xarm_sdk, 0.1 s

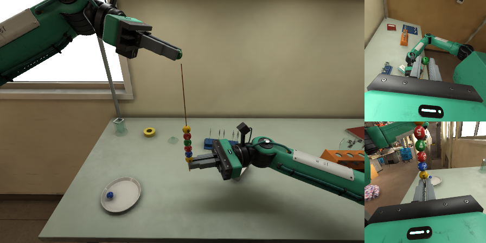R 472 -25 129, -18 98 -4, 98 18 4, 4. L 511 22 415, -21 -92 -34, -98 18 13, 19. Base. Head 1 35. Camera 143 1 500, 82 1 -57, 1 -100 0
right.set_servo_cartesian([472.3, -24.9, 128.6, 138.6, -86.9, 141.7])
right.set_gripper_position(34)
left.set_servo_cartesian([510.5, 22.4, 415.2, 159.3, -68.8, -81.1])
left.set_gripper_position(146)
base.move(0.0, 0.0, 0.0)
head.move(0.5, 34.6)

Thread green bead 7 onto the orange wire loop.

right.set_servo_cartesian([472.3, -24.9, 128.8, 138.5, -86.9, 141.8])
right.set_gripper_position(0)
left.set_servo_cartesian([510.3, 11.1, 414.9, 161.1, -71.4, -84.4])
left.set_gripper_position(116)
base.move(0.0, 0.2, 0.0)
head.move(0.7, 34.7)
